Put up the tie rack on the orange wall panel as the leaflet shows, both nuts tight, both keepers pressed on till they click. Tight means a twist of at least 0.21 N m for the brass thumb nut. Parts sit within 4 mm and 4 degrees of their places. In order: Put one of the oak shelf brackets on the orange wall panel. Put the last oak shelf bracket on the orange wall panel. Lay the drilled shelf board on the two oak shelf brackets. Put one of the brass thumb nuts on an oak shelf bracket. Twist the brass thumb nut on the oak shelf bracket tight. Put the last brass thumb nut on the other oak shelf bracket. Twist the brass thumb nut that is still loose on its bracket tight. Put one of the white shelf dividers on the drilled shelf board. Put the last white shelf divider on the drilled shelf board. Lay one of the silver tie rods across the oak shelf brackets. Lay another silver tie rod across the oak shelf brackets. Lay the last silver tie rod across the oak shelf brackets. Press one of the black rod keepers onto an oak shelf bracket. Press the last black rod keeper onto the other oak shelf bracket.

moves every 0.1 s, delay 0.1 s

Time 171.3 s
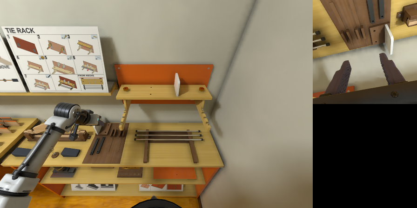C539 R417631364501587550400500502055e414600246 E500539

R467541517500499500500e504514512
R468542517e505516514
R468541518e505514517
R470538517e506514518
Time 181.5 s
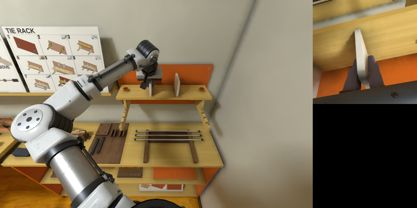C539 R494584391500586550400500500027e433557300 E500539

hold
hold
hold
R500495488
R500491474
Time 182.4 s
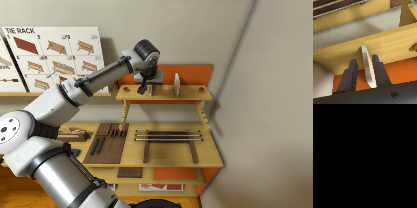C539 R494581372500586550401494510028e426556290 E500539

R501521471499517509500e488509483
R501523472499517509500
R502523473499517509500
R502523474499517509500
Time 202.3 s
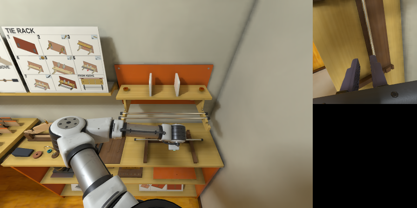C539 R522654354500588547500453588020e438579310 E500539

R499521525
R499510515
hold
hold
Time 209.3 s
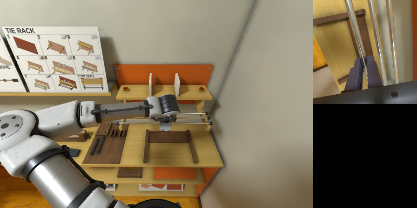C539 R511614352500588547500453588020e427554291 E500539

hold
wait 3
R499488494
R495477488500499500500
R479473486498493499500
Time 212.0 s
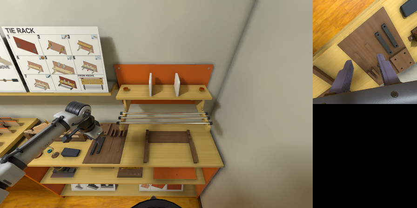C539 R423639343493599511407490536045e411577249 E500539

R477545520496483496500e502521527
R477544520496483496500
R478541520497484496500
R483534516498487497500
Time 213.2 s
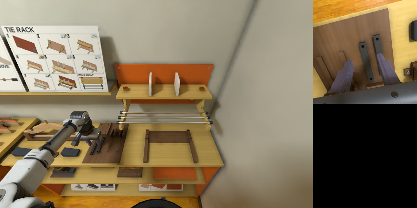C539 R409665354500600500400500501045e414590265 E500539

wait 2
R501509512500500500484
R502519523e508507526
R503527528499500499500
R502529524
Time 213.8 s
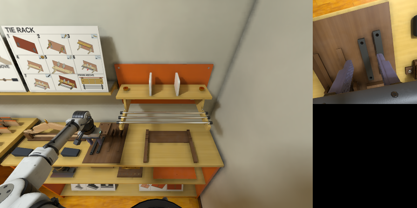C539 R410670360500600500400500501045e417593273 E500539

R501529515
R500525506
R500515501
R500506500
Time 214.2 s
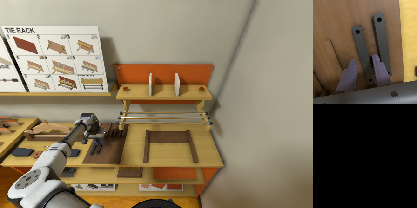C539 R410681365501600499400501501029e420599279 E500539

hold
hold
R500500500500500500471
hold
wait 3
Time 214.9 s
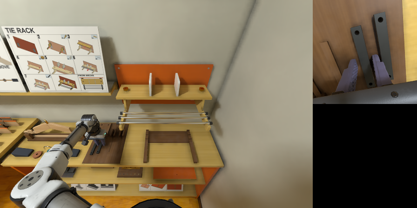C539 R410682365500600499400500501027e420600279 E500539

hold
hold
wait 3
R500488500
R501475499e495484496
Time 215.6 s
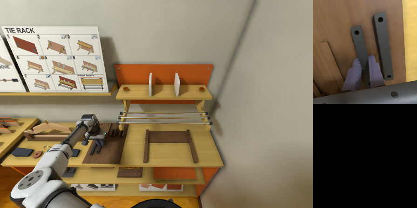C539 R410681365501600499400501501015e420599278 E500539

R504464498
R508462496
R514457494
R519453492e493476489
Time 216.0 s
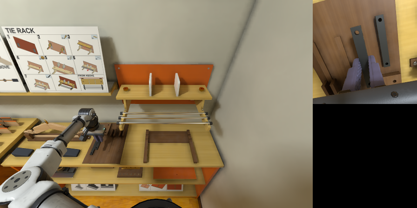C539 R413665364500600500400500501015e417591275 E500539

R523451491e494474490
R523450491e495473489
R523451491e496474491
R523450491
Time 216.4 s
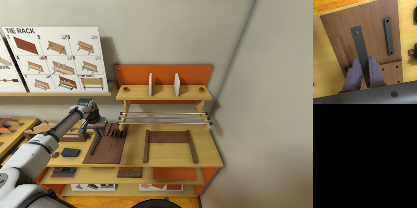C539 R422646360500600500400500501015e414580270 E500539

R523450491
R523451490e500476496
R524452490e501473496
R526452491e502473497
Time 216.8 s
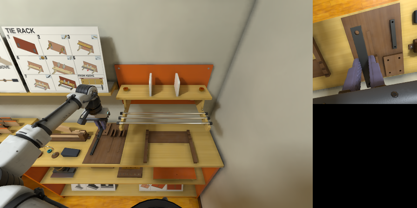C539 R431626356500600500400500501015e414571268 E500539

R530454492e503476499
R534458493e504479502
R540464494e506479507
R544469494e507481510
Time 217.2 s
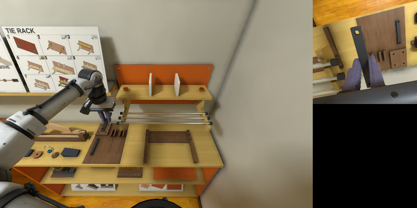C539 R445608354500600500400500501015e416561268 E500539

R547475495500500500500e508483513
R547481496e508486515
R540487497e507489513
R530491498
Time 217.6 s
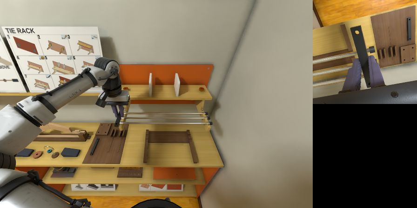C539 R464600352500600500400500500015e419555274 E500539

R516496499
hold
hold
hold
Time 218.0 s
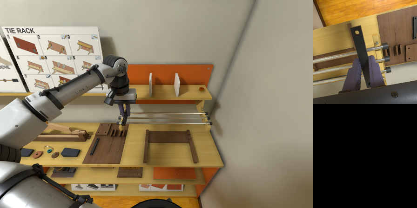C539 R467599352500600500400500500015e420554275 E500539

R494504508
R488509516
R483513521500499500500
R483513521
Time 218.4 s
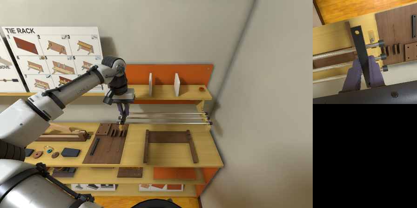C539 R463602356500600500400500500015e420557278 E500539

R487513517
R491513511e501504505
R496513505
R498511502
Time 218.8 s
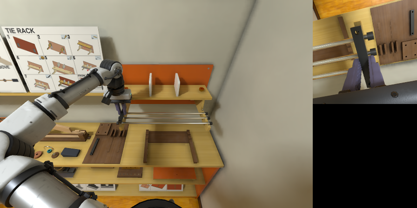C539 R459608362500600500400500500015e420559280 E500539

R500510500
R500509500
R500509500
R500508500
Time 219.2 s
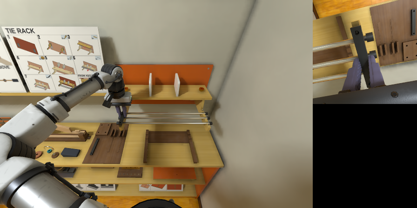C539 R459611362500600500400500500015e420561280 E500539

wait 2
R499503500
R499501500
R499499500
R499497500
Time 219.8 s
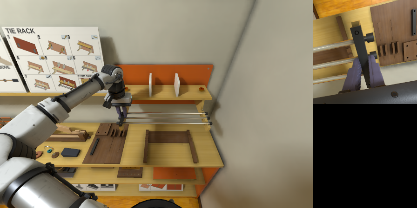C539 R459611361500600500400500500015e420561280 E500539

R499496500
hold
hold
hold
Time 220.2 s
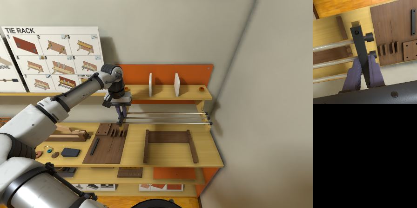C539 R459610361500600500400500500015e420561280 E500539

R500496501
R500491501
R500488501500500501500
R500489500
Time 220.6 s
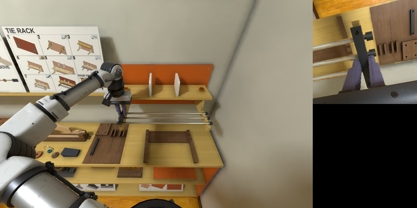C539 R459607362500600500400500500015e420560281 E500539

hold
hold
R500500500
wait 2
R500505499e500500500
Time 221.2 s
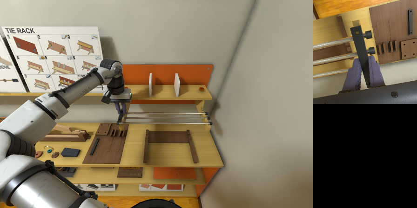C539 R459605362499600500400499500015e421559281 E500539

R500510499499500499500e499501498
R500511499e499504500
R500508500e499504500
R501507500
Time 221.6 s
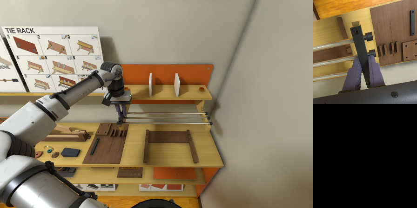C539 R459609361500600499400500500015e420560281 E500539

R500507500
R500507500
R500506500
R500505500
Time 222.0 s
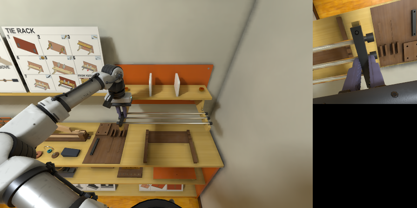C539 R459611362500600500400500500015e420561281 E500539

hold
hold
R499503500
R499501500
R499500500
R500498500
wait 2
R499497500
R499496500
hold
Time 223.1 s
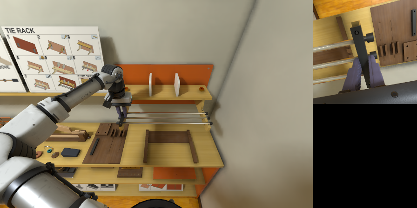C539 R459611361500600500400500500015e420561280 E500539

hold
R500499500
hold
hold
R500497500
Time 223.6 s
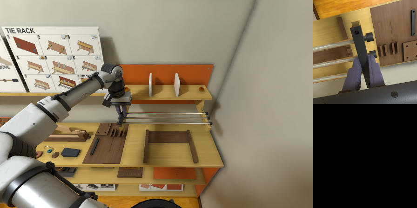C539 R459610361500600499400500500015e420561281 E500539

R500494500501499501500
R500491500
R500492500
R500495500
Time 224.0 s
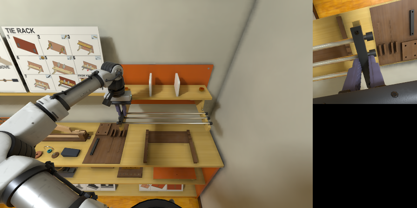C539 R459607362499600500400499499015e420559280 E500539

R500498500
hold
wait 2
R500505500500501500500
R501510500
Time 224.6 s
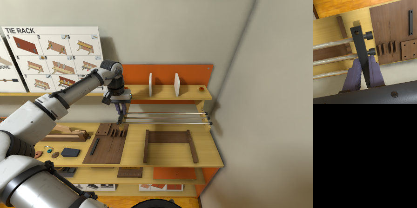C539 R459606362499600500400499499015e420559280 E500539

R500511500
R500509500e499502499
R500508500e499501498
R500508500e499502499
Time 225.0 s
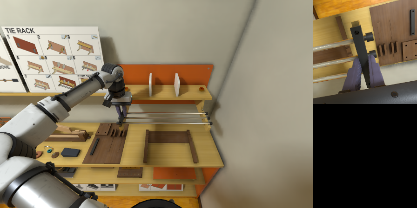C539 R459611361500600500400500500015e420561280 E500539

R500506500
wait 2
R500504500
R500502500
R500500500
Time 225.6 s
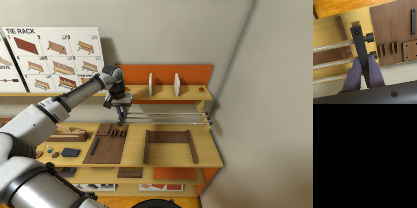C539 R459611362500600500400500500015e420561280 E500539

R500499500
hold
hold
R500498500
R500498500500500500500
hold
hold
R500500500
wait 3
R500499500500500500515
R500498500500500500512
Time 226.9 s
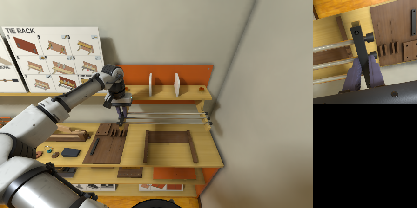C539 R459611361500600500400500500015e420561280 E500539

hold
hold
hold
hold
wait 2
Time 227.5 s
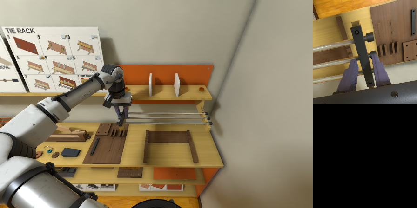C539 R459611361500600500400500500027e420561280 E500539

R497489499
R491480498
R475484495
R459497492e492500479
R450510491e490506476
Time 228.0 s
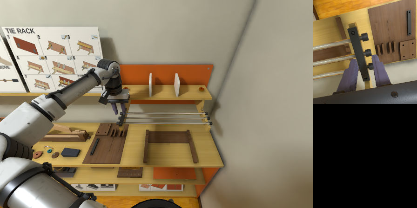C539 R452605360500600500400500500027e418560276 E500539

R450516491500501500518e491510479
R455525492e491516480
R459532493e492519483
R464540495e494520489
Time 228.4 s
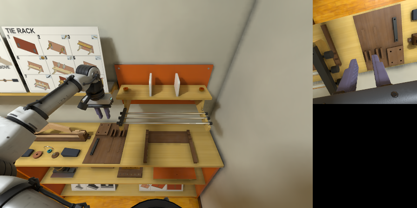C539 R433613357500600500400500501035e415565268 E500539

R469544496
R473546497
R473545497
R473546496e497523494
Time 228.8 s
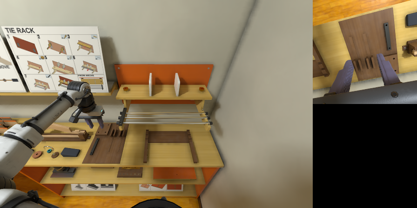C539 R421630355500600500400500501045e413575265 E500539

R472546496e498519495
R473546496
R473546496
R473543497
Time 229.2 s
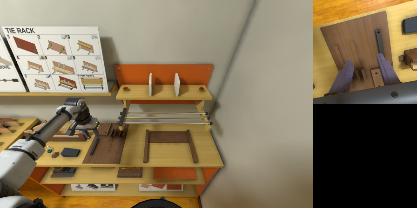C539 R410648353500600499400500501045e413583263 E500539

R474542497e502519502
R480534498
R485525498
R492514499
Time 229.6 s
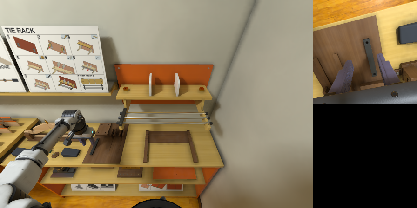C539 R401664352500600499400500501045e414591264 E500539

hold
R500500500
hold
hold
